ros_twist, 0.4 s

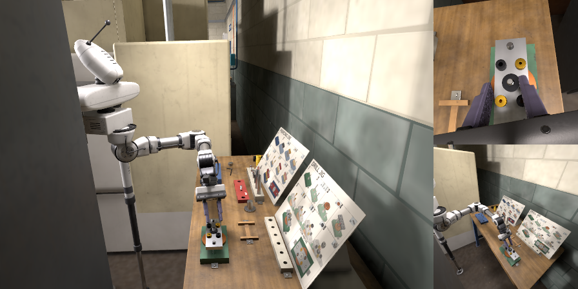R 735 -215 107, 29 -57 -77, -89 -46 0, 37. Camera 1011 -1083 699, -27 91 -32, 96 28 -3

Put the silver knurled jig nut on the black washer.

twist: {linear: {x: -0.028, y: 0.221, z: 0.003}, angular: {x: 0.00, y: 0.00, z: 0.50}}
gripper: {position: 0.048}
